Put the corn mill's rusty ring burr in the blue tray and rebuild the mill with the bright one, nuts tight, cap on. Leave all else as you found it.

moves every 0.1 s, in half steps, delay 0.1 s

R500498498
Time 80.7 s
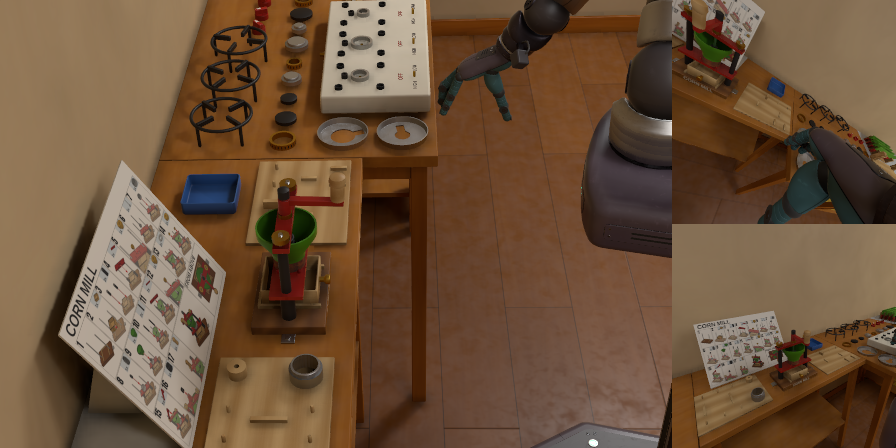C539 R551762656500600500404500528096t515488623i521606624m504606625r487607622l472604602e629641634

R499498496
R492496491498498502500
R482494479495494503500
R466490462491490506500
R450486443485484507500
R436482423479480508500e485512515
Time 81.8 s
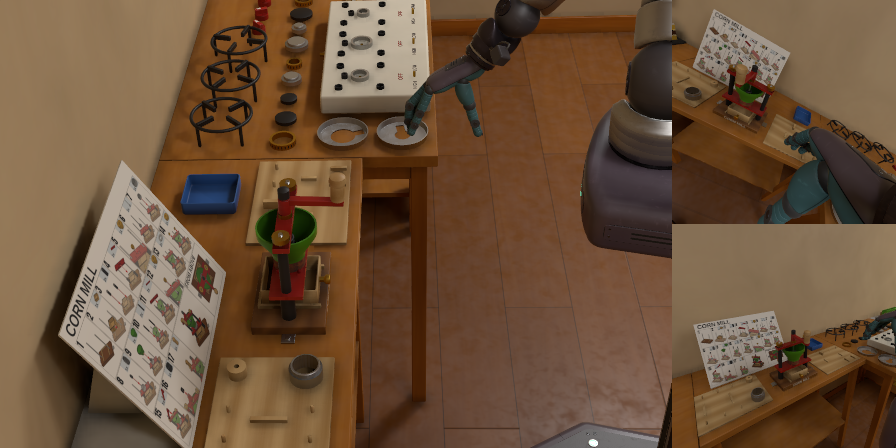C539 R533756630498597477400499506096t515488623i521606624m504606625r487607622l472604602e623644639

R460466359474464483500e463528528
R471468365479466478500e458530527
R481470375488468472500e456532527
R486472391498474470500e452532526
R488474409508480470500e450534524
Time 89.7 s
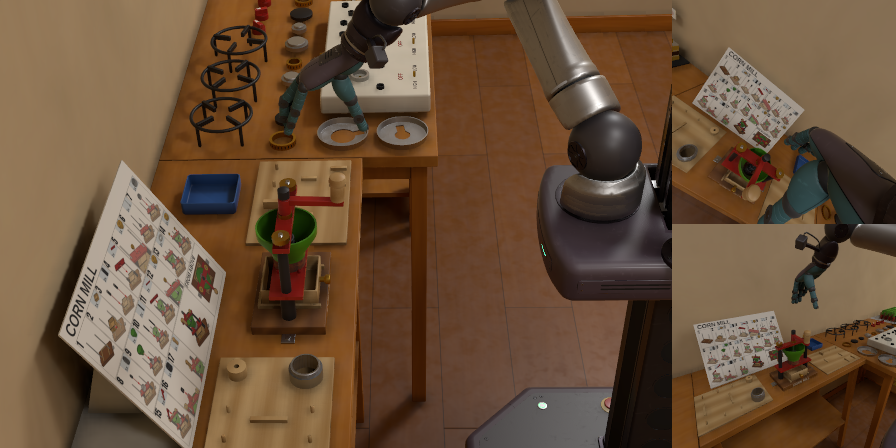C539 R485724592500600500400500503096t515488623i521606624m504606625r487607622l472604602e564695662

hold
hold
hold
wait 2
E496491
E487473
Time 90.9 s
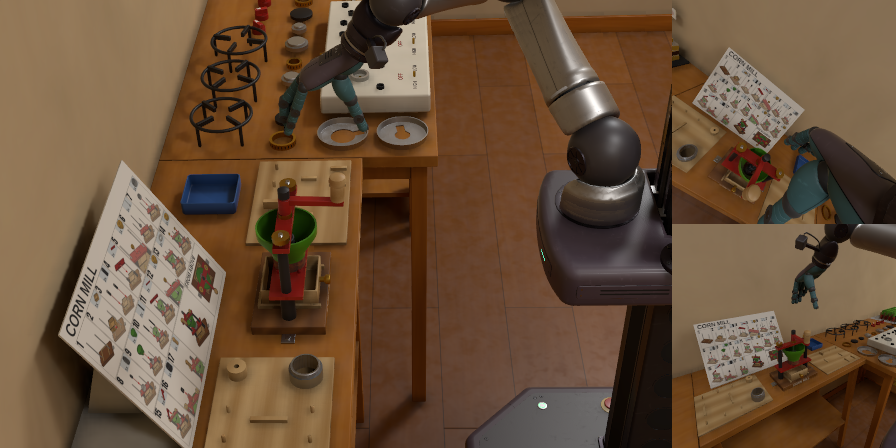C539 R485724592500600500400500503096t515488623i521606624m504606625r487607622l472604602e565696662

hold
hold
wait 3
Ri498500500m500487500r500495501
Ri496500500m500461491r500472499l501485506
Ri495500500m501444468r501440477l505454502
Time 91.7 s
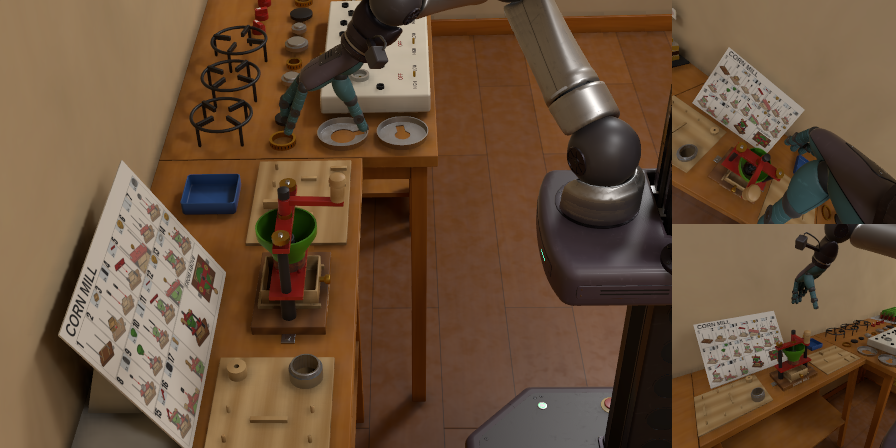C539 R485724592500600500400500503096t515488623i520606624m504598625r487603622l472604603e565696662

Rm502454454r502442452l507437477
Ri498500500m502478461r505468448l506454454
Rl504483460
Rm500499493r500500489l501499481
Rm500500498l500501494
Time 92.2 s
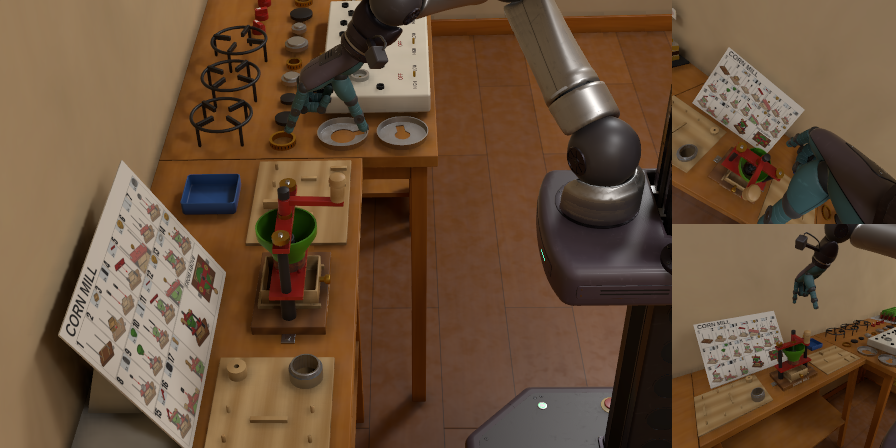C539 R485724592500600500400500503072t515488623i515605624m506544576r490540568l478538565e565696662

R498504500t500509501i500491501r500500499l501500496
R484514505t500512501i500489501
R468526507t500513501i500487500
R456534512t500510497i500487490
R450540512t500511490i500487485e472522501
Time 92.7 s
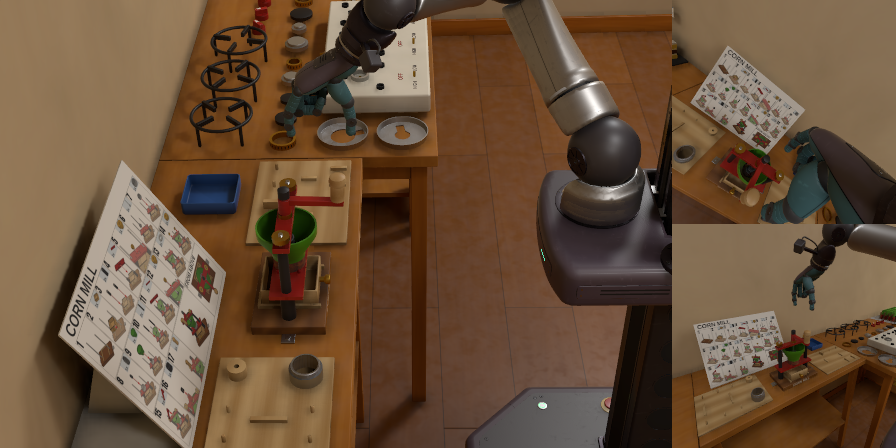C539 R482727593500600500400500503052t515501624i515591625m506544574r490540566l479539560e564697662

R450542514t500510487i500496492e470524501
R452544512t500502495i500498494e470526501
R454548512t500503494e474524501
R458552511t500503498i500495497m500500499r500500499e476524501
R462554511t500502497i500500499m500500499r499500500e478526503
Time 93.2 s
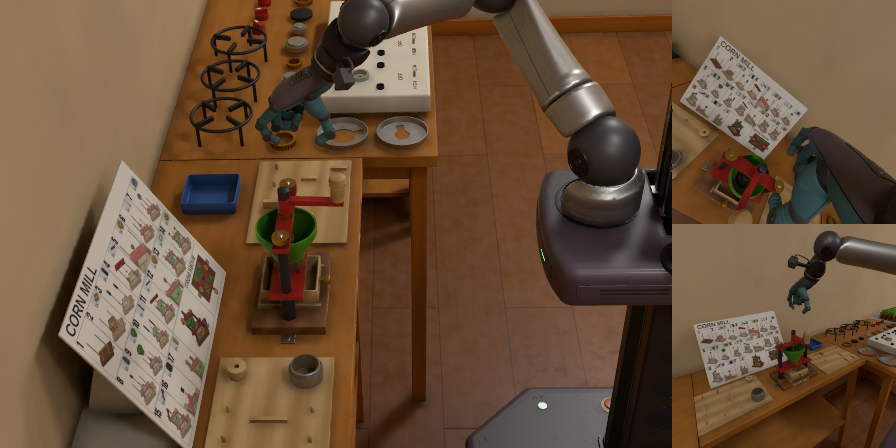C539 R472735595500600500400500503035t516512613i516580610m506544574r490540566l479539560e558701662

R470556511t500500498m500499500r500500501e482528507
R478554509m500500501r500500501e484526507
R486546506
R492530502
hold
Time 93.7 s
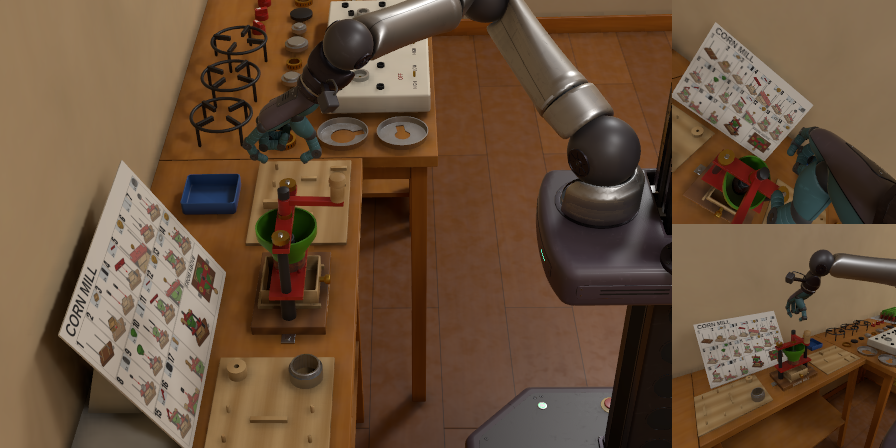C539 R466746597500600500400500503034t516513610i516581610m506544575r490540567l479539560e555706663

hold
hold
hold
R500522496500498500500t501509497i501490498
R500544494500496500500t500503500i500496499m500500499r500500499
R498566492500494500500t500512498i501489496m500500497r500500497l500501498e488532508
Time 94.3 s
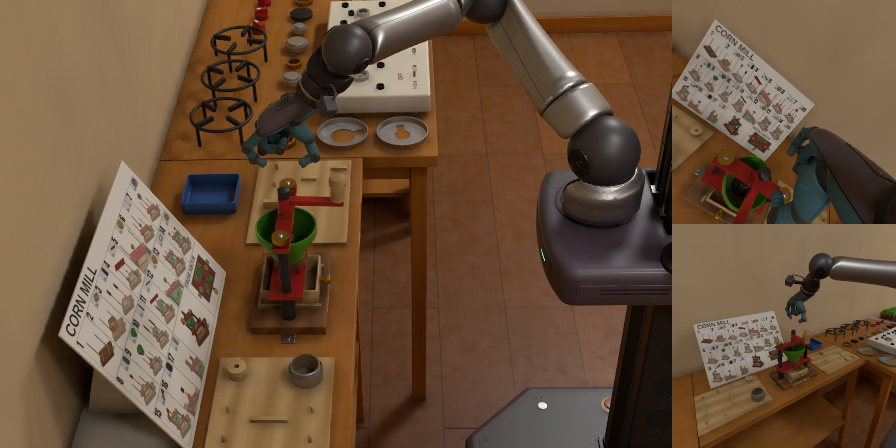C539 R466747597500600500400500503031t516515609i516578610m506544575r490540567l479539560e554707663

R498574492500494502500t500501498i501495499m500500499r500500499l500501500e488536510
R498566494t501505498m500500501r500500501e488534510
R500554496t501505497i502490497m500499500r500501500l501500500
R502534498t501500500i500500501m500500501r500500501l500499500
Rt500499500i500501500
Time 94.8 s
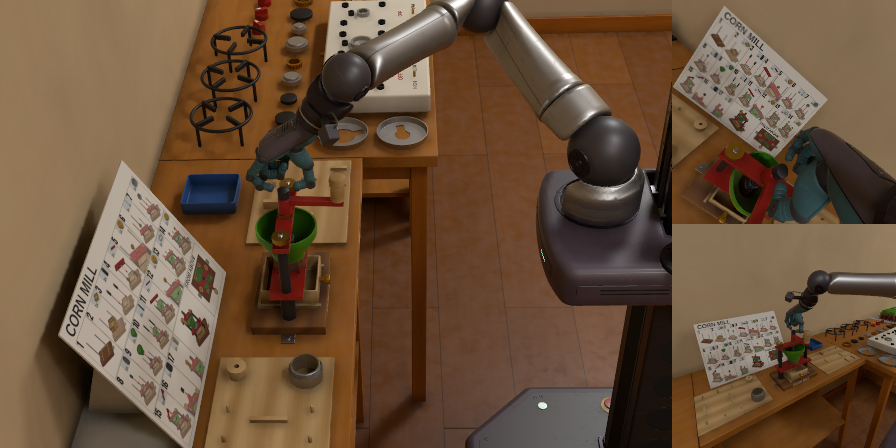C539 R465760596500600500400500500016t517524606i518567607m506543574r490540566l479539559e552712665

Rt500499501i499505502l500500501
hold
hold
hold
Rt501505500i501495500
R502498498500498500500
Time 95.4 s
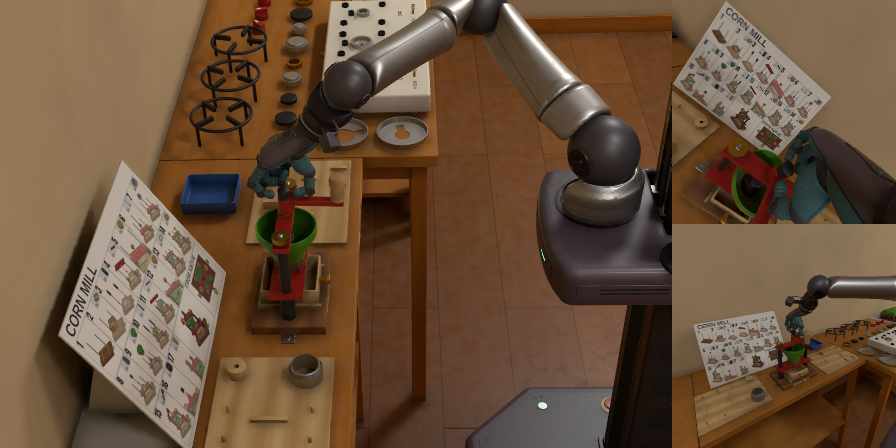C539 R465762596500600500400500500016t517525607i517568608m506544574r490540566l479539560e552713665

Ri500495500
R502498500500500500500t500502500i500495500
Ri500495500
R502500500t500502500i500499500
R502500500500500500500i500500499
Rt501508496i502490495m500500498r500500498l500500498
Rt502517490i504481488m500500497r500500497
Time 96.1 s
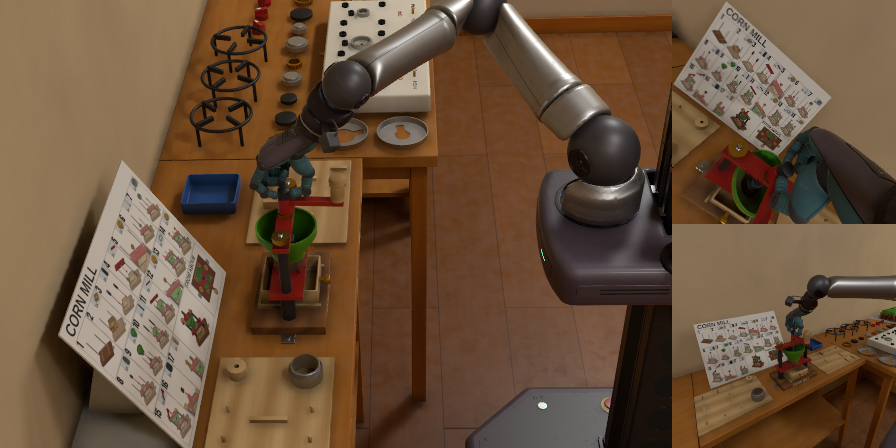C539 R465762595500600500400500500008t518531607i518563608m506544574r490540566l479539560e552713665

Rt503524485i506475483m500500497r500500497l501500497
Ri505477484m500500497r500500497
Rt503524486i505477484m500500497r500500497l501501497
Rm500500497r500500497
Rt501520489i504479488m500500497r500500497l500500498
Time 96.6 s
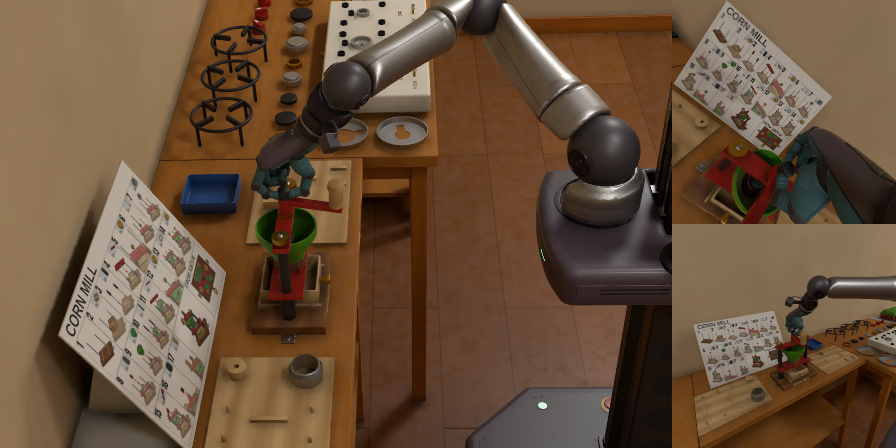C539 R465763596500600500400500499004t519533606i518560607m506544569r490540561l479540556e552713665

Rt501515492i504483491m500500497r500500497l500500498
Rt500511494i502486493m500500497l500500498
Rt500510494i502487493m500500497r500501497l500501498
Rm500500497l500501498
hold
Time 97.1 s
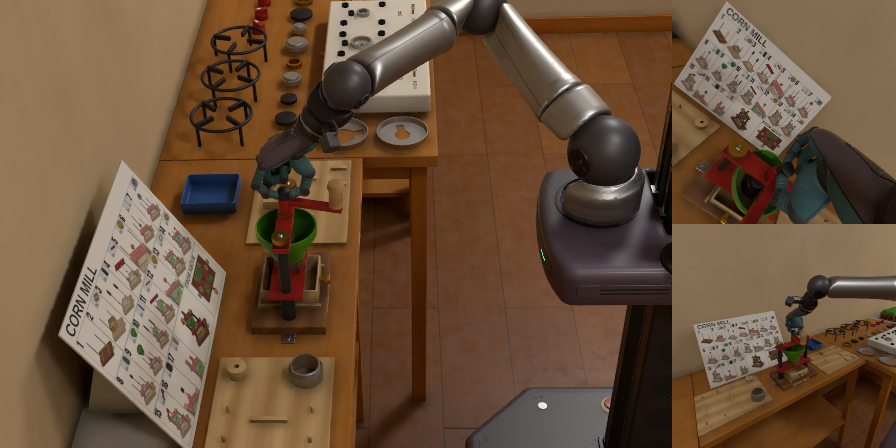C539 R465762596500600500400500499004t518532606i518560608m506544565r490540558l479540553e552713665

R502496500500500506500m500501499r499501499l500501499
R504496500498500514500
R504494500499500524500
R504492500499500530500r500502500
R504492500499500532500e527510519
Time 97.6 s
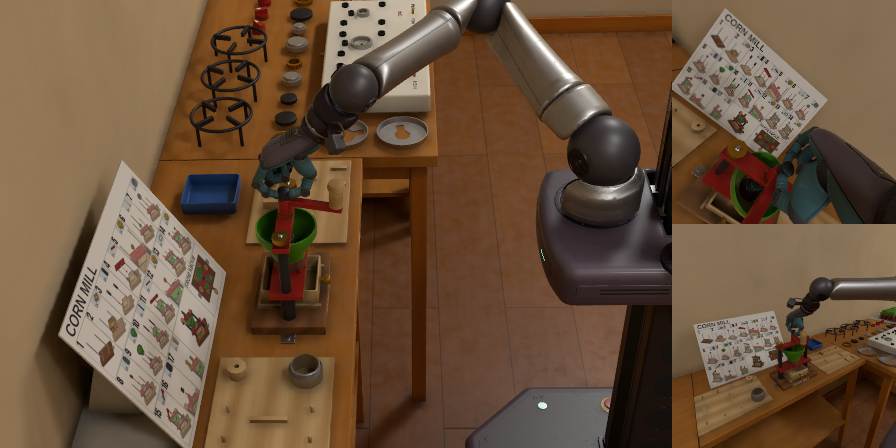C539 R465762596490599500401490500005t518533606i518560609m506545563r490542556l478542551e555713667

R504492500499500532500e525514519
R506494500499500530500e521516517
R506492500499500528500
R506494498501500526500i503485490
R506494498501498526500t500513494i504482488
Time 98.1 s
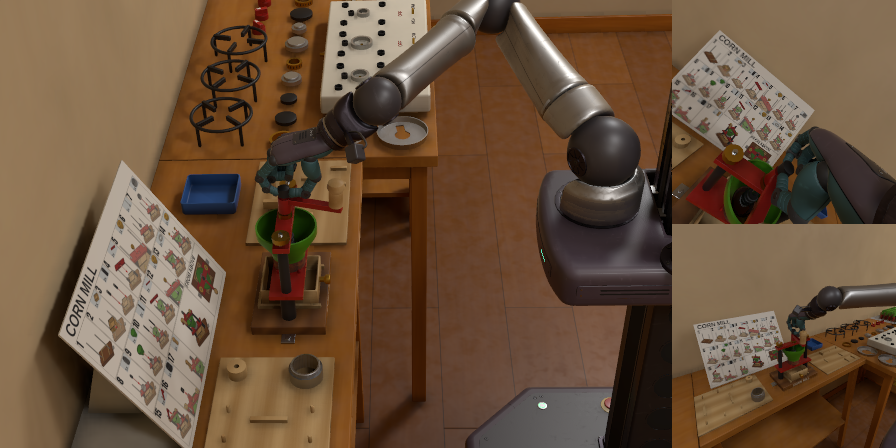C539 R465761596471596499404471500004t518533605i519561610m506545563r490543556l478542551e559716670

R504494500501500524500t501515493i504480486
R504496500499500522500i499482487r500500499
R504496500499500520500t502510496i502485491m500501499r500501499l500501499
R504496500499500518500t501509496i503487492
hold
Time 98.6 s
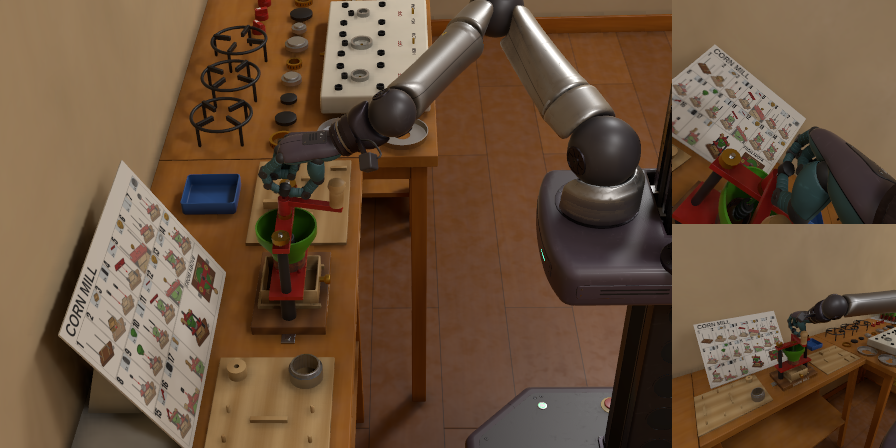C539 R464760596458591499409458500005t518533606i518560608m506545562r490543556l478542550e561718672

hold
hold
hold
hold
R502500500502500488500t501511495i501486491m500500501r500499500l501499501
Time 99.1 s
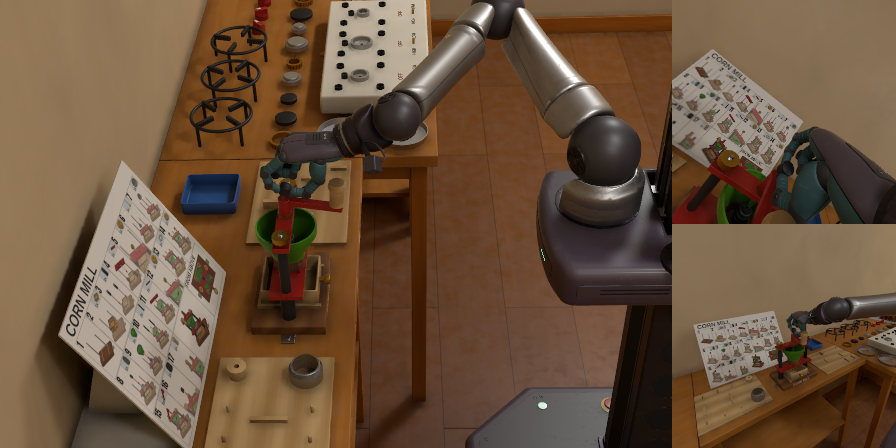C539 R464760596455589499411455500005t518533606i520560609m506546562r490544555l478543550e561720673

R500500500501500474500i501485491
R498498498501500464500t502509496i498487492
R498496498501500460500t503505498i495492495m500500499r500501499
R498496500501500458500t502506497e477466473
R498498500501498456500t501504498i500492496
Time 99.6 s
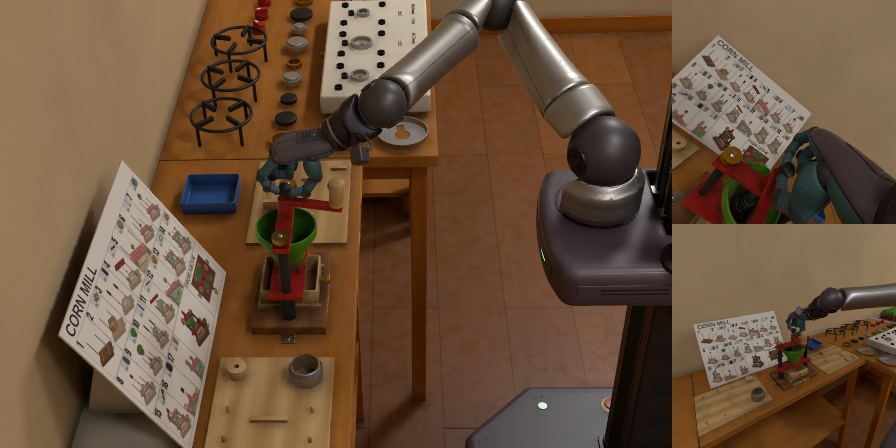C539 R465761596472596500404472500006t519532607i519560608m506546562r490543555l478542551e560714670

R498498498500498456500i502492496r499500500
R500498498501498458500t499504498m500500501
R502498498501500470500i501493497
R502498498499500482500
hold
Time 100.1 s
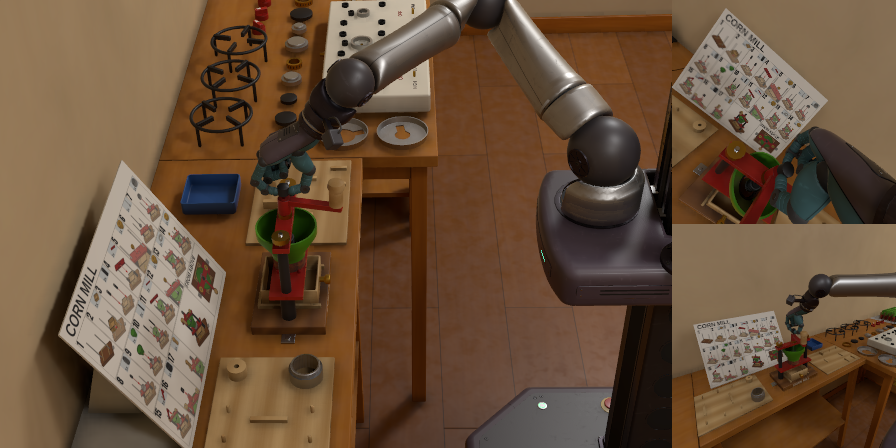C539 R465761596499600500400499499006t519532607i518560608m506546563r489544556l478542551e554710664

hold
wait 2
Rl501499503
hold
Rl501499503
Rl501499502
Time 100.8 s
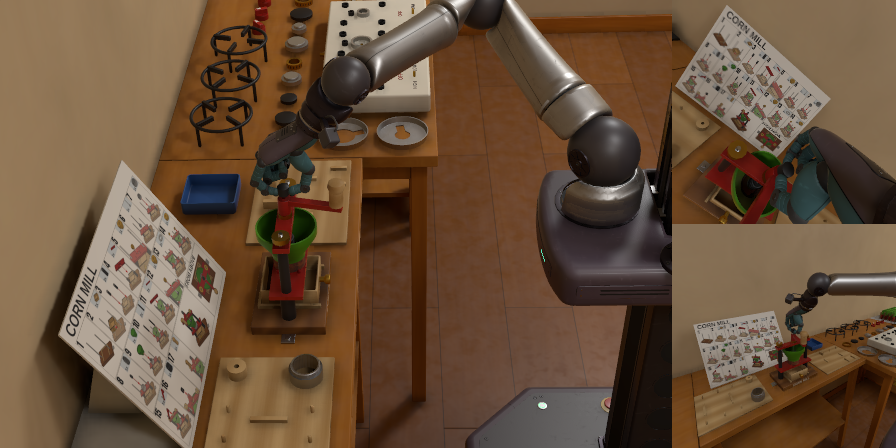C539 R465761595500600500400500499006t519531607i518560608m506546563r489544556l479541554e553710664

Rl501499502
Rl501499502
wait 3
R502484500
R502466502e502492498
R502436508e508484496
R503416520500498500500e516482499
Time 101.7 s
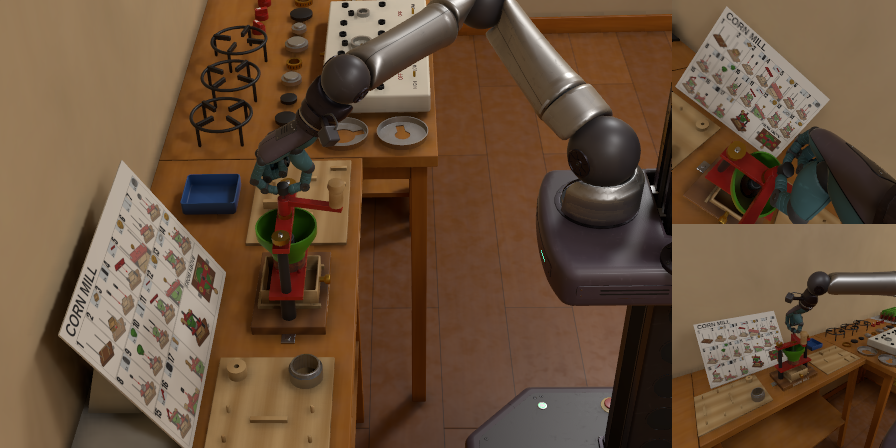C539 R465759595500600500400500499006t519531607i518560608m506546563r489544556l479539556e553709664

R504422554500496500500e535492517
R507442592500492500500e549512534
R508474622500490500500e560534550
R509498638498488498500e564550556
R509524638498488498500e562562556
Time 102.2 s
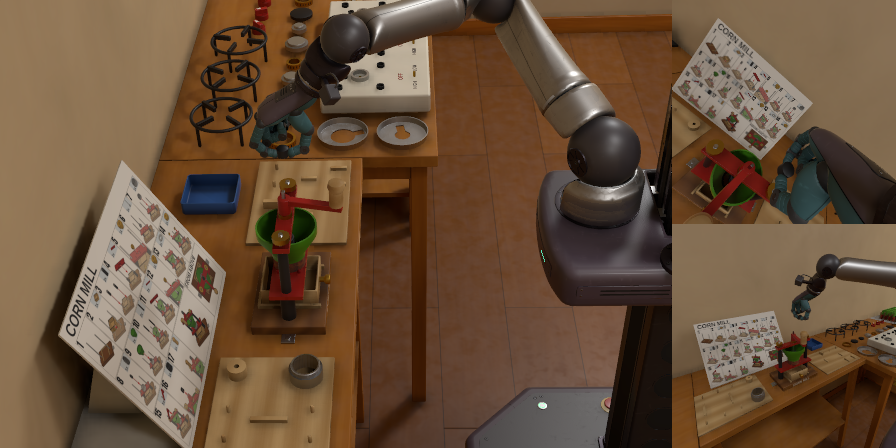C539 R466747607500600500400500496006t519531607i518560608m506546563r489544556l479539556e560709668

R509546632498488500500e558568550
R508574616500490500500e552572544
R507600594500492500500e543578539
R506620566500494500500e531580531
R503634542e521576523
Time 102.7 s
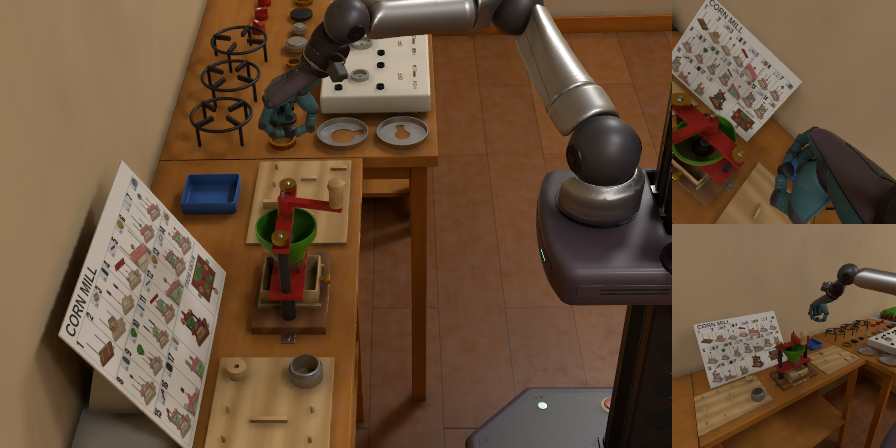C539 R467759633501600499401501488006t519531607i518560608m506546563r489544556l479539556e572725678

R503640522e515572518
R502644510e510570514
R502644502e504574510
R504644498e500572506
R504642496e498570504
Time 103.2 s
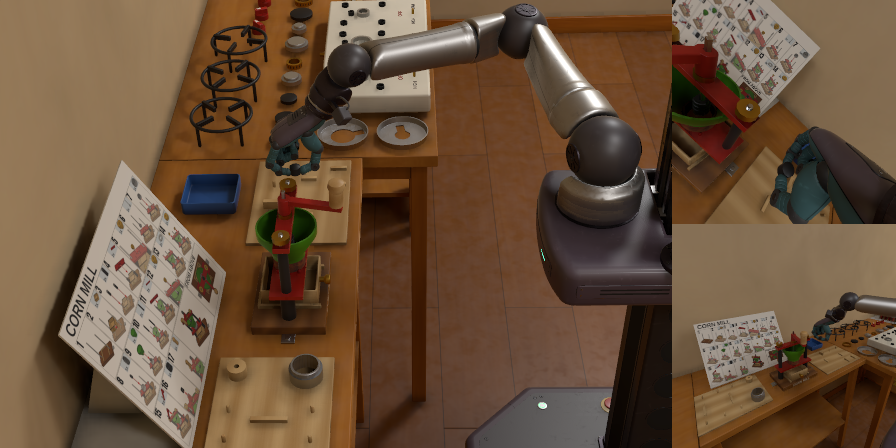C539 R467783637501600498401501487006t519531607i518560608m506546563r489544556l479539556e574736681

R504638496
R502622496e496564498
R502604498e496560496
R502580498
R502558498
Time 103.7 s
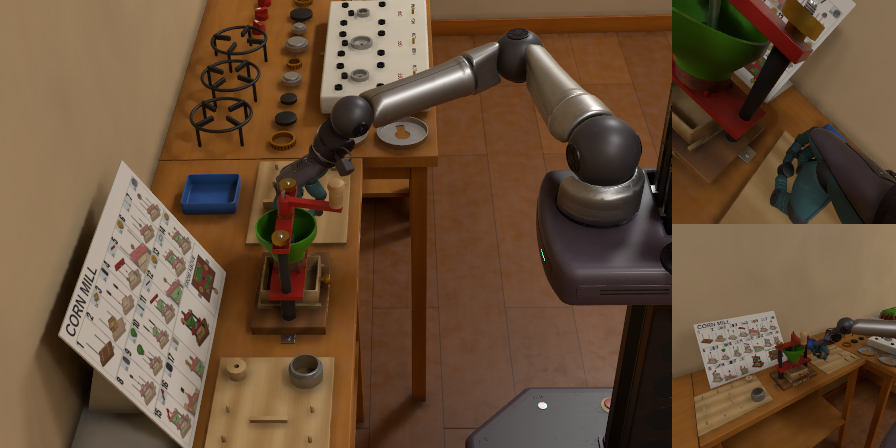C539 R467811637501600498401501487006t519531607i518560608m506546563r489544556l479539556e574751681

R502536498
hold
hold
hold
Rt500504499i501495498l500499500
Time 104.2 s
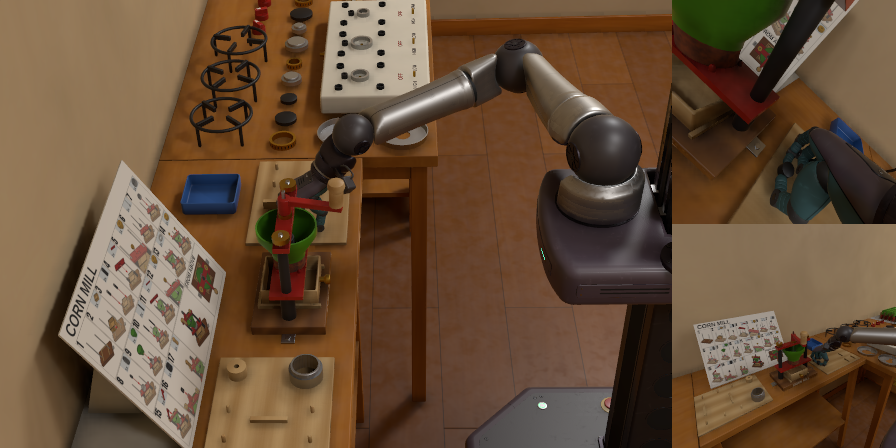C539 R467817637501600499401501487006t519531607i518560608m506546563r489544556l479539556e573753681

Rt500501499i500498499
Rt500499500i500501500l500501500
R502496500t500496501i500503500l500501500
R502480500t499495500i499505500
R502458500t498486499i498516499m500499505r500498504l501500502
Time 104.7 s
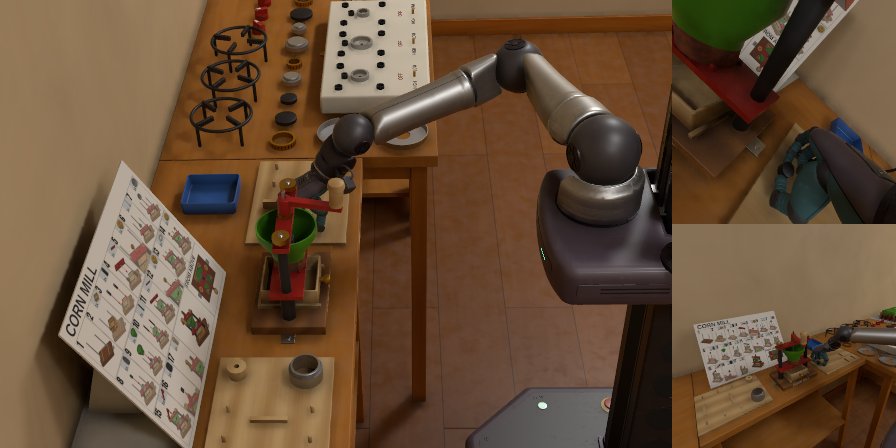C539 R467817637501600498401501487009t519530607i518562608m506546563r489544556l478539556e573753681

R502436498t497489499i498513499m500498507r501497506l501499502e500470502
R502428498t498493500i499508500m500498507r501496505l501499502
R502432498t499499500i500501500m500500506r500499505l501500502
R502444498m500500504r500500504
R502462498m500500503
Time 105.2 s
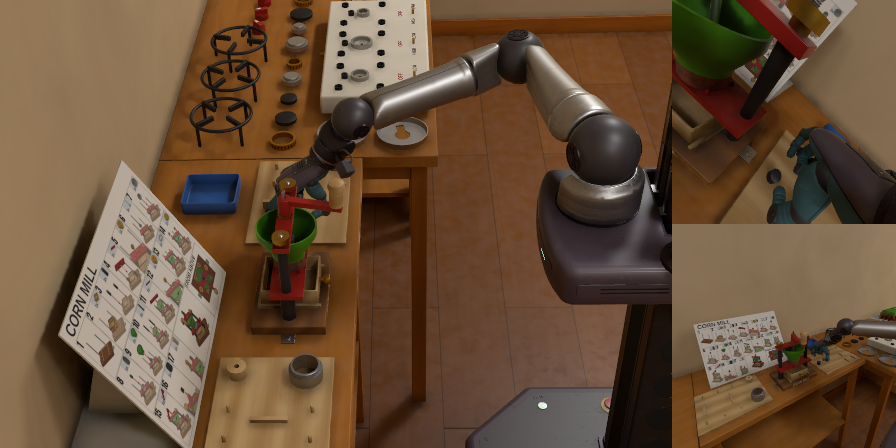C539 R467806637501600499401501487027t516518607i516576607m506544572r490540563l479539559e574747681

Rr500500502l500500501
Rr500500502
hold
hold
R502498500
hold
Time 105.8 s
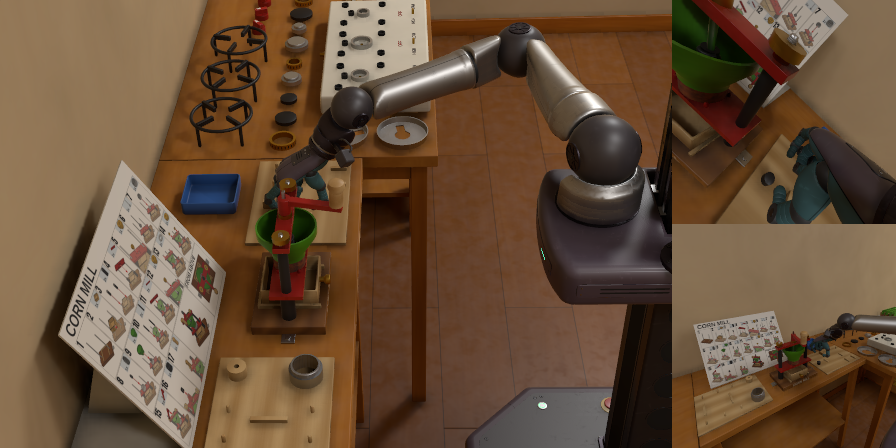C539 R467802637501600499401501487026t516518607i516576607m506543574r490540566l479539560e574745681

Rt500500501i500501502m500500501
Rt501496508i500507510m499501512
Rt503486516i502518517m499509532
Rt499476515i504525513m499538546
Rt500475508i506520506m501559537
Ri503507501m501545517
Rt498493499i504503500m501528502
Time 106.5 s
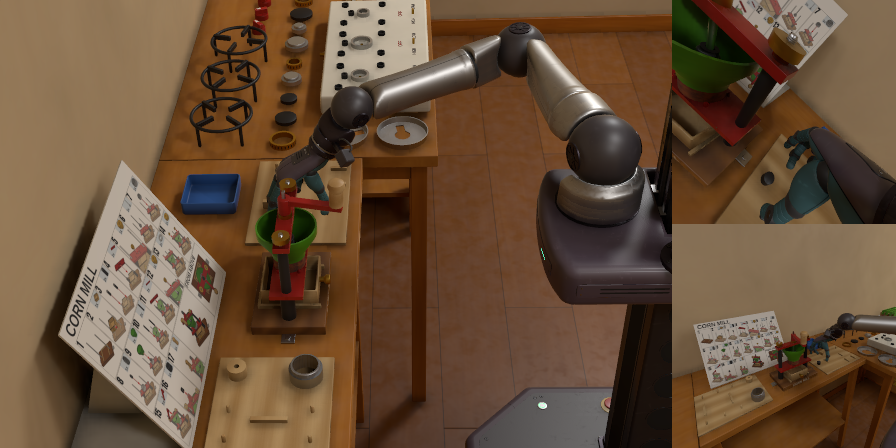C539 R467802637501600499401501487080t517495624i520602625m505577623r490540566l479539560e574745681

Rm500511499
hold
R502496498t499504501i500494501m500494500
R502480498500508500500t500511501i500488501m500487500
R502458498500518500500t500514501i500487500m500488500e496474498
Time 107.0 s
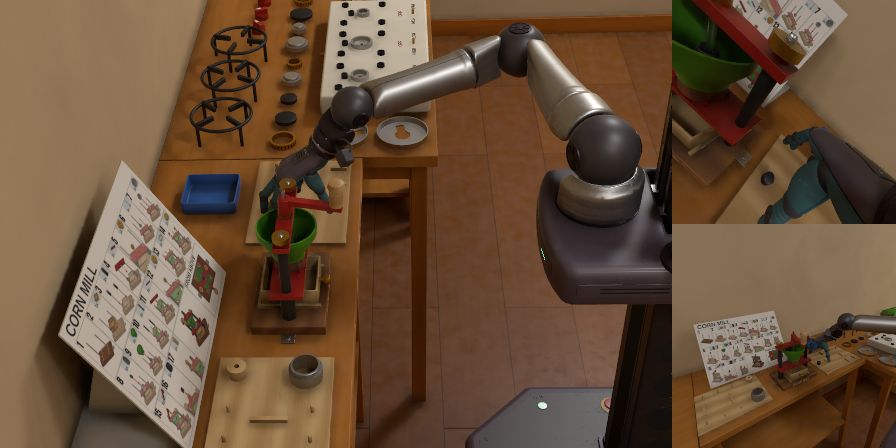C539 R467802637501600499401501487096t515489623i524604625m506604625r490540566l479539560e574745681

R502430498500530500500t500512500i500489500m500488500e494454496
R502408498500540500500t500511500i500489500m500488500e492442494
R502394500500546500500t500512500i500488500m500488500e486428488
R502388498500550500500t500513500i500489500m500488500e483420485
R500386498500550500500t500511500i500495500m500495500e481416481
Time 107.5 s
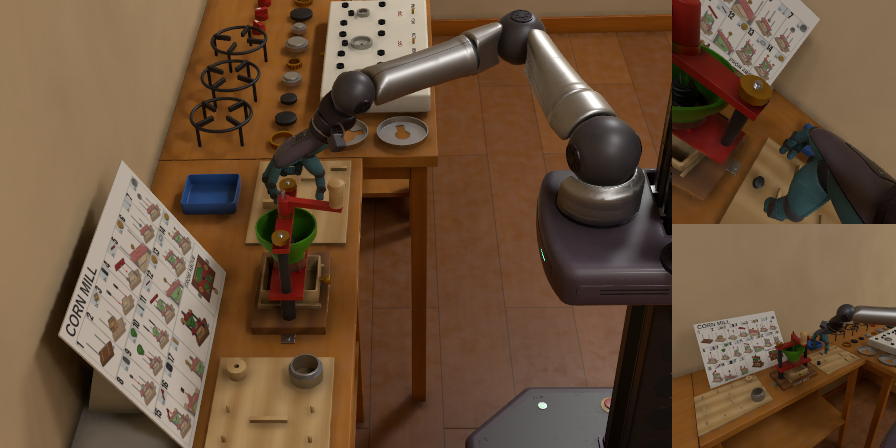C539 R467790637501600498400501506059t515509625i524583626m506583625r490540566l479539560e573737681

R502386498502552500500t500503500i500495500m500495500e479416477
R502388494502552500500t500502500i500496500m500497500e473418471
R504392490500552500500t500502500i500497500
R503400484500552500500t501517497i499492499m500492498r500500498l500501498
R505408476500550500500t500505499i500497499m500498499r500500499l500500499
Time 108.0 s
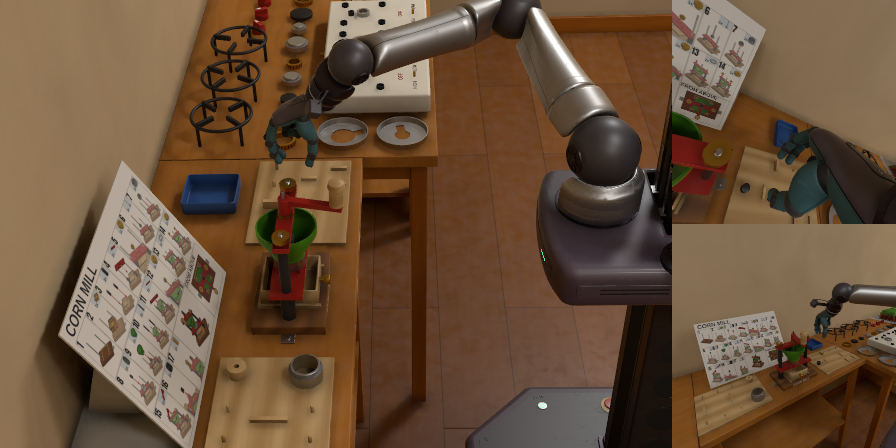C539 R467768636500600498408501539041t515518625i524574626m506574625r490540566l479539560e569721676

R505420466500550500500t500497500i500501500m500501500r500500501e460430453
R507428458502550502500m500504501r500500501l500500501e454438450
R506440448502552502500t500495501e448444446
R508450442502552500500e444448440
R510462432500552500500e438454434
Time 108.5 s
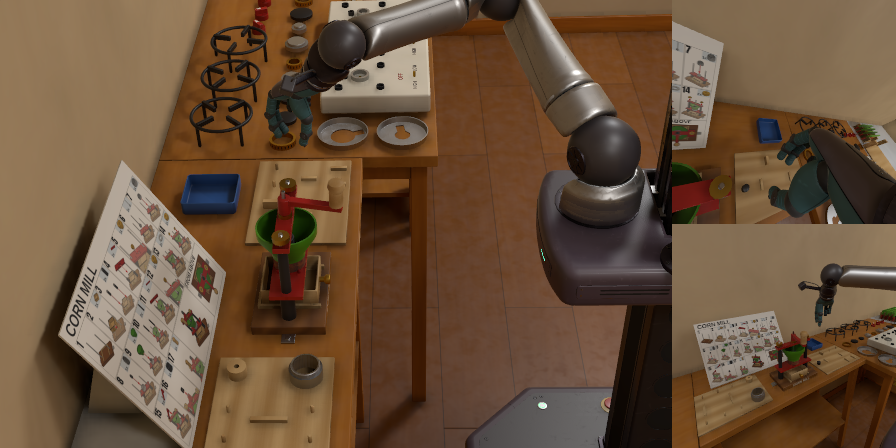C539 R468753630499600498426500568038t515520624i523573625m506574625r490540566l478539559e561707667

R511472422500550500500e439448424
R511482412500550500500e445434410
R513492404500550500500e450422394
R513496400500552500500e454422382
R513500400500552500500e456432377
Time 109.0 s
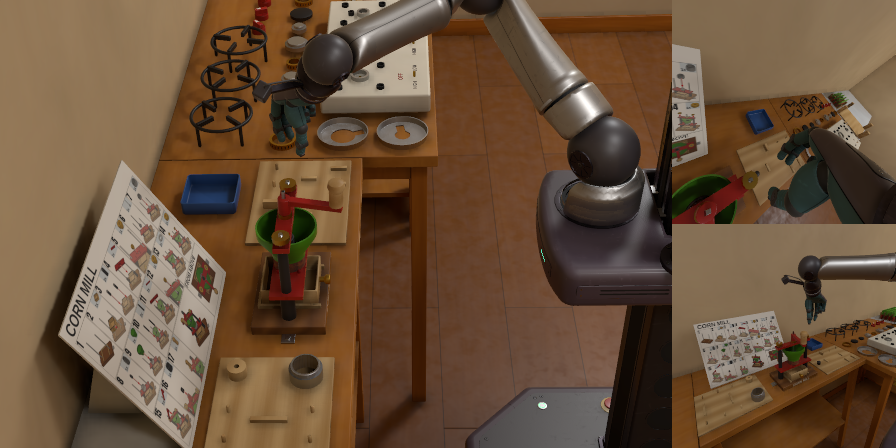C539 R469748615499600499453500589039t515520624i523573625m506574625r490540566l478539560e550696652

R513504406500552500500e456448381
R511508416500552500500e458464391
R510516436500552500500e461478405
R508524454500550500500e465490419
R505532470500548500500e470496433
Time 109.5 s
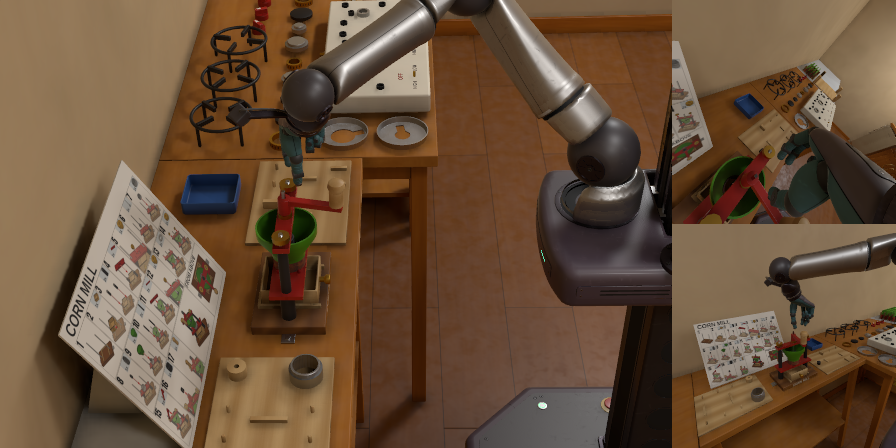C539 R471749598498600500487500599039t515520624i523573625m506574625r490540566l478539560e542686631

R503536482500546500500e472500443
R502536492500540500500e476504455
R502538498500532500500e481506467
R502538500500520500500e487502472
R502538500e493498474
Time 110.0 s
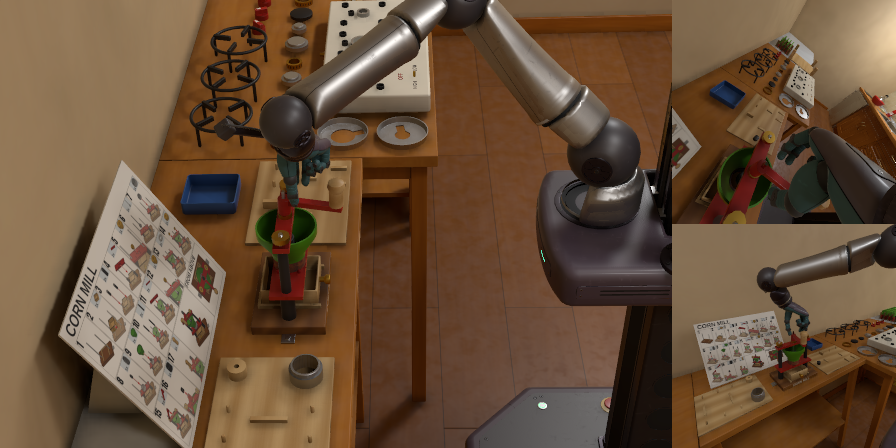C539 R471756593498600500516500599039t515520624i523573625m506574625r490540566l478539560e537686620

R502530500e497496480
hold
hold
hold
hold
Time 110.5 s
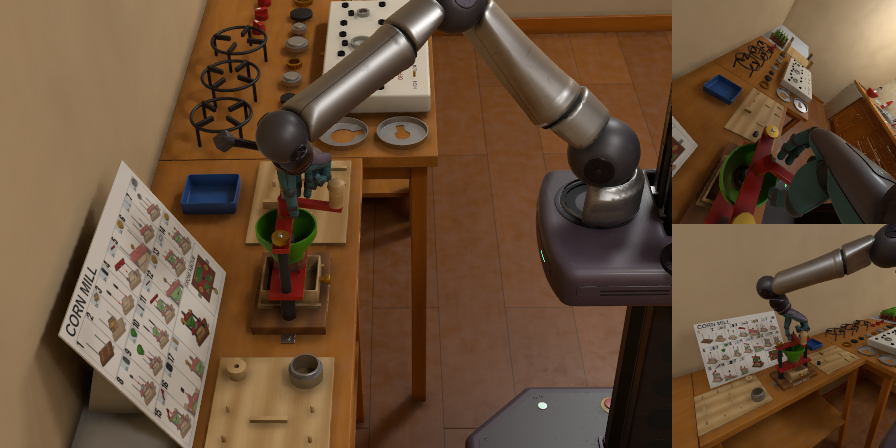C539 R471762593498600500520500598039t515520624i523573625m506574625r490540566l478539560e536685616

Rt501505500i498494500m498494500
Rt502519500i499491501m498490502
Ri499491501m498490502
Ri499491500m500489500
Ri499491500m500490499
Rt500506499i499490499m500489497
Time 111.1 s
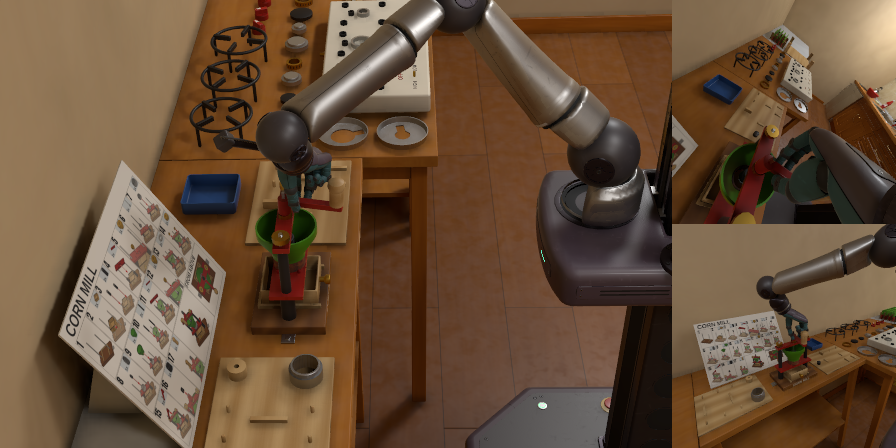C539 R471762593498600500520500598012t517536625i522563626m504563627r490540566l478539560e537685616

Rt499510498i499490499m501486496
Rt499515496i499487497m501484494
Rt499520493i499487496m501484492
Rt498523491
Rt497525490m501489493
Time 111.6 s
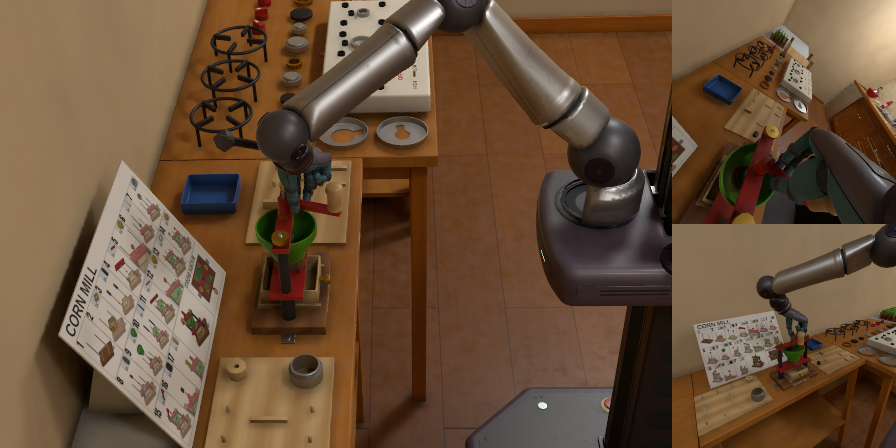C539 R471761593498600500520500598008t517533626i521557627m503555627r490540566l478539560e537685616

hold
R504500502
hold
R502498502500498500500
R502488504500486498500
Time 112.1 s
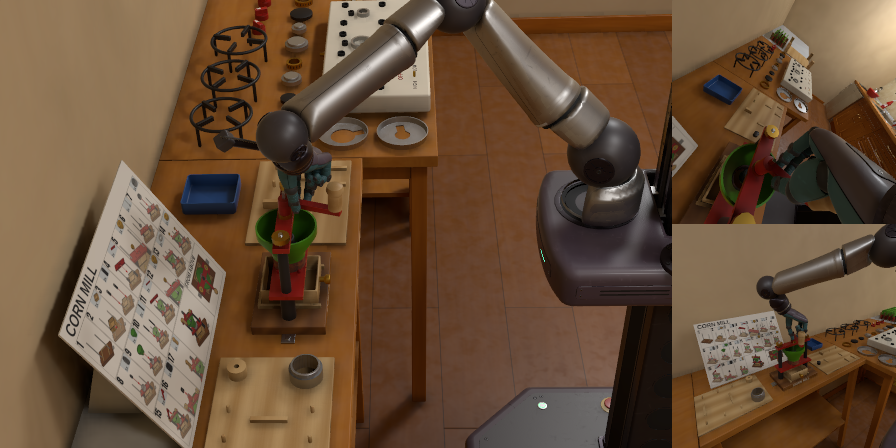C539 R471762593498600500520500598008t516534625i521558627m503556626r490540566l478539560e537685617

R500476508500470496500
R500466510500458496500
R502460512500450498500e541470521
R502456512500448500500e547468524
R502454512500446500500
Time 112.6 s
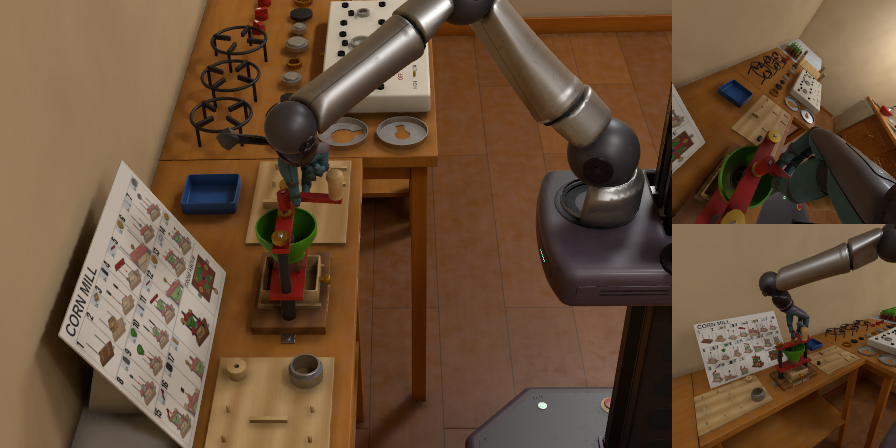C539 R471757595500600500499500600008t516534625i521558627m503556626r490540566l478539560e543680619

R500450512500446500500
R500444514500448500500
R497438520500450500500
R493436532500450500500e561472530
R482452561500450500500e560482544
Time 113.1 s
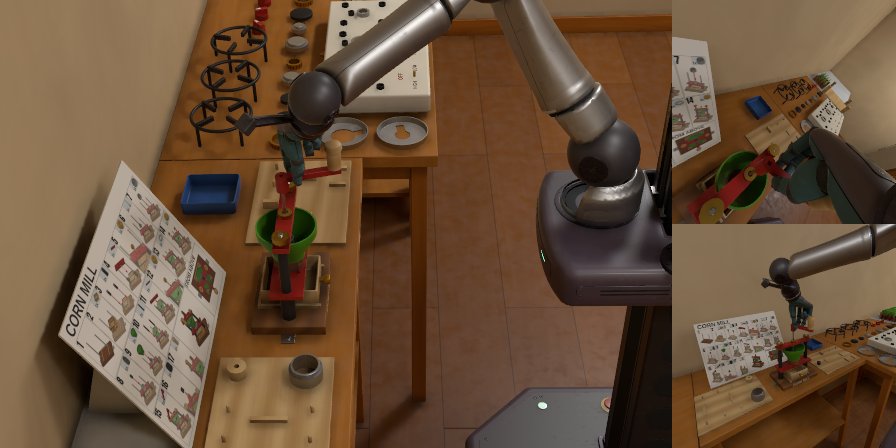C539 R471747597500600500464500593008t516534625i521558627m503556626r490540566l478539560e554674623

R473474589500448502500e556494558
R466494615500448502500e552504570
R460504629500446502500e547514576
R461512633500446500500e539526583
R461518633500446500500e533536587
